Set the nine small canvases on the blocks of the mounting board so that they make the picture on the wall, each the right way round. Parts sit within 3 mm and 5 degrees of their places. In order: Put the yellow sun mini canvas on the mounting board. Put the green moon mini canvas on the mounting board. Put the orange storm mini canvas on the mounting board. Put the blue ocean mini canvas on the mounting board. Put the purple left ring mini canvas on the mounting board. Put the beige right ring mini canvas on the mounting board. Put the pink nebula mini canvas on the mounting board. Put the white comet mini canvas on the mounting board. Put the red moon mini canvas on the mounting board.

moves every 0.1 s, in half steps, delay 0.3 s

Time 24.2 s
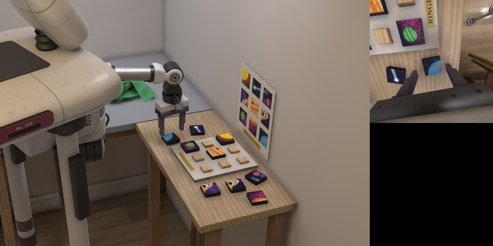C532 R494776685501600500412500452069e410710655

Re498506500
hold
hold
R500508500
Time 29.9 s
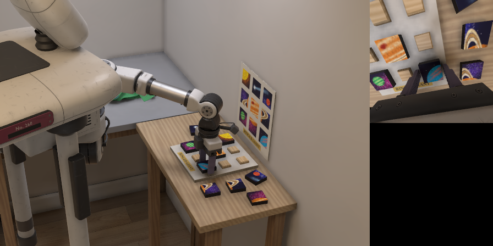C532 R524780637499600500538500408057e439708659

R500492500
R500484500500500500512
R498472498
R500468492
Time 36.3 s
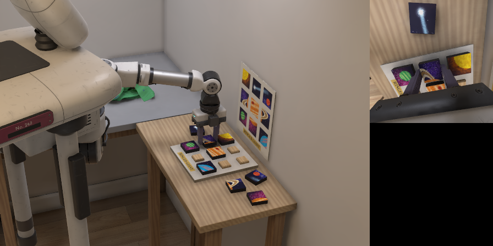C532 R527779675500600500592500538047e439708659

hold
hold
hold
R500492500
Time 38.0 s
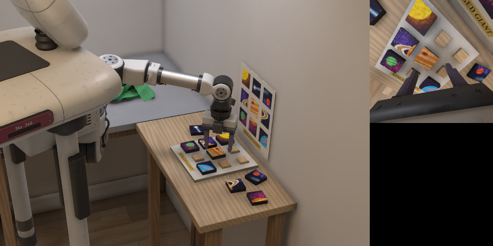C532 R535772650500600500594500467069e446704658

R531514409498578500500
R524516430500560500500
R514518456500538500500
R507514477500520500500
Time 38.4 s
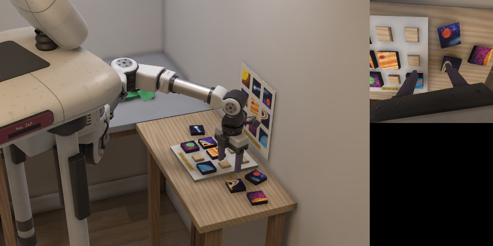C532 R543773628500600500555500416069e458706656

hold
R500502498
hold
hold
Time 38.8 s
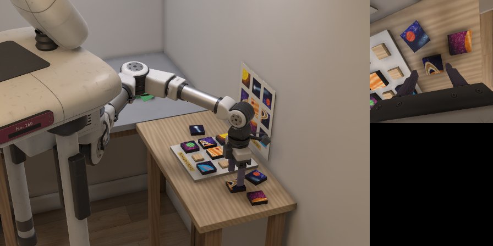C532 R547776618500600501527501404069e465708654

R502508498
R503518497498498500500
R501530496
R500534498500498500500
R500528500
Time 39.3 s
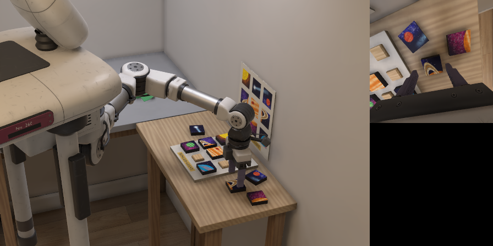C532 R547777617500600501526500403069e466708654

R500518500
R500508500
hold
hold
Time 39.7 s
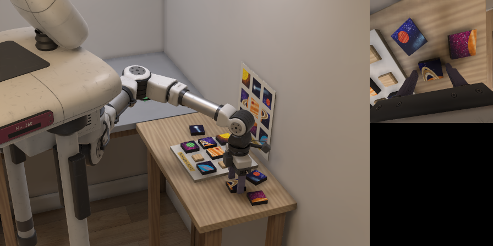C532 R547783617500600500527500404069e466711654

R500500500500500500476
hold
hold
hold
hold
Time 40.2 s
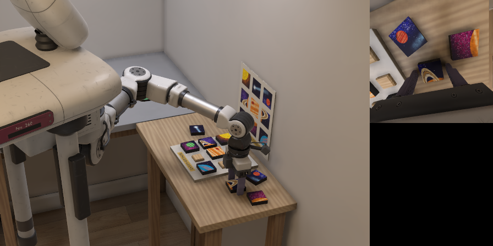C532 R547784617500600500527500404069e466712654

hold
hold
hold
hold
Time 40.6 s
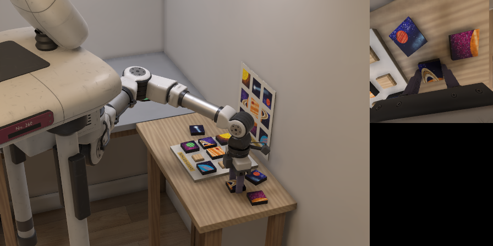C532 R547784617500600500527500404048e466712654

hold
R500490500
R500476500
R500460500500502500500
R499452504500508500500
R497454514500522502500
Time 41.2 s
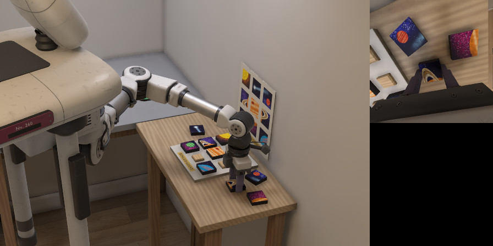C532 R547783617500600500527500404047e466712654

R494462527500538502500
R488480542500562500500
R486492554500582500500
R484500562500594502500
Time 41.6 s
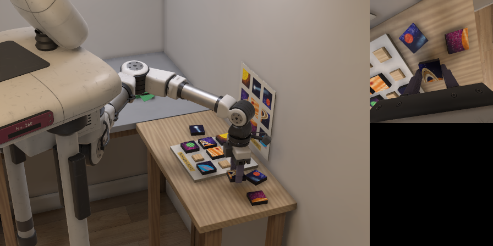C532 R547774618500600500517500401047e465707654

R484500564500598502500
R481504565498600502500e465520511
R482508564498596500500e467520509
R486512554500582500500
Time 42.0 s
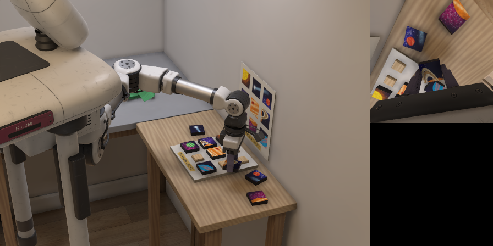C532 R544772630500600500461500408047e459706656

R488514542500566500500
R494512525500542502500
R497510514500522500500
R499504504
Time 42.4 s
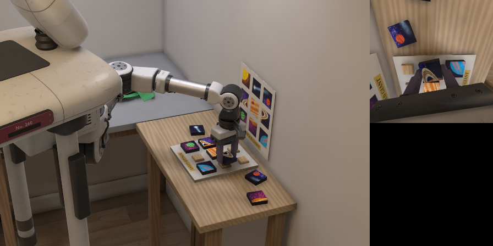C532 R541774641500600500415500448047e452709658

hold
R500500500
hold
hold
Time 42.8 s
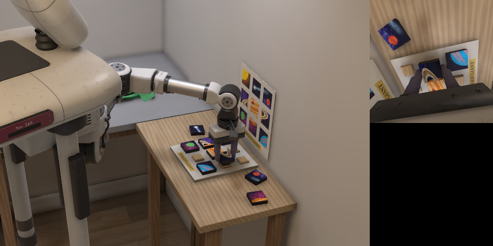C532 R540776644500600500408500461047e451711658

R500506498
R501512496
R501518496
R500518498
R500514498
R500510500500500500510
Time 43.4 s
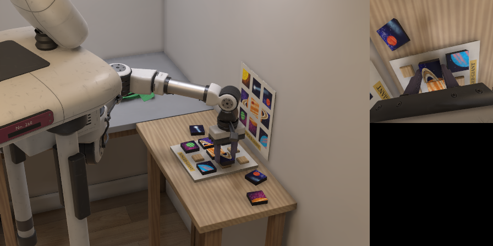C532 R540777644500600500408500461047e451711658

R500506500
hold
hold
hold
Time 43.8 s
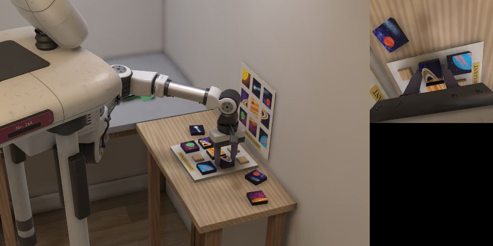C532 R540780643500600500408500461047e451712658

R500500500
hold
hold
R500494500
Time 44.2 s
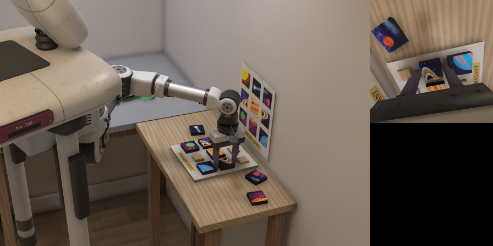C532 R540780643500600500408500461057e451713658

R500484500500502500512
R500472498
R503468495500506500500
R510470482500520500500
R518476467500538502500
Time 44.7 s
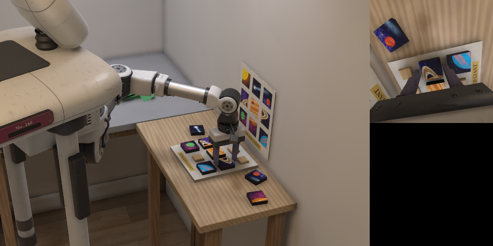C532 R540778643500600500408500462057e451712658

R528486449500560502500
R535494434500578500500
R540500423500590500500
R543500419500594500500
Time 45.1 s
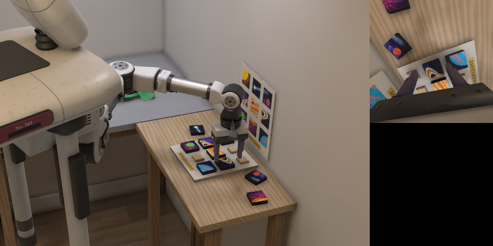C532 R542772639500600500402500479069e454709657

R545500418500596502500
R545502418498596502500
R543506419498596502500e566516472
R540510423500592500500
